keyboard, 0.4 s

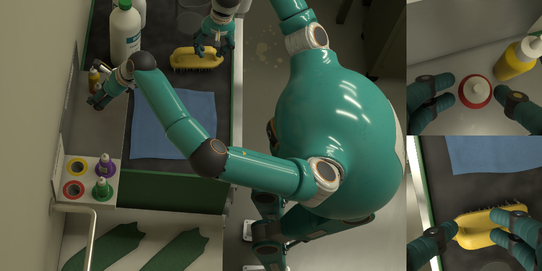R 168 1451 1194, -8 100 0, -100 -8 4, 32, tips 0 -25 145, 12 24 147, -12 24 147. L -136 1497 1058, -48 85 20, 38 -1 93, 39, tips 0 29 146, 12 -28 147, -12 -27 147. Base. Camera 1563, 9 84 53, 99 -10 0

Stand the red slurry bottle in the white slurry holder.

L> x13 thumb 0 -8 0 index 0 8 0 middle 0 7 0
